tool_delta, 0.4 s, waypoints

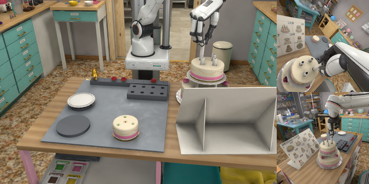R 294 399 1162, -1 100 -1, -90 -2 -44, 7, tips 20 52 177, 34 81 178, 8 79 178, -15 61 80, -31 60 72. Base. Camera 694, -1 50 87, 100 2 0

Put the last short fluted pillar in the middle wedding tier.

R500500509499500500493t502507498i499495498m501497499r500500500l501499501 B500500500
